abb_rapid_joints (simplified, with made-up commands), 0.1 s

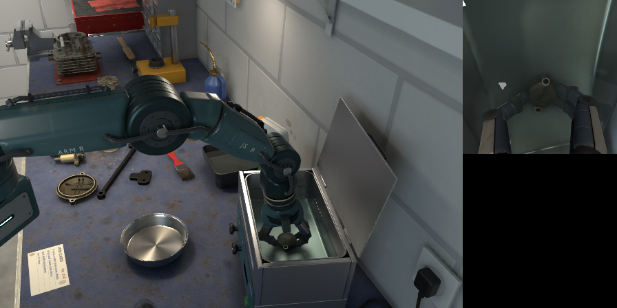R joints -44 -2 82 47 0 41 15, 491 444 112, 12 13 -98, 85 50 17, 31, tips 0 -23 122, 10 24 123, -10 21 123. Torso joints 937. Camera 648 -166 752, -34 75 -56, 91 42 1
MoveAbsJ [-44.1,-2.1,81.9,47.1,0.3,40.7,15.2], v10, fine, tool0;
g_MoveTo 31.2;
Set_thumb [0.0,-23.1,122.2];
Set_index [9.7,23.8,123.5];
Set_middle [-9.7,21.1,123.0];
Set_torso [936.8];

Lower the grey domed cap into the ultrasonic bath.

MoveAbsJ [-44.1,-2.1,82.0,47.1,0.3,40.6,15.2], v10, fine, tool0;
g_MoveTo 44.4;
Set_thumb [0.0,-30.8,122.2];
Set_index [9.7,29.9,123.5];
Set_middle [-9.7,30.2,123.0];
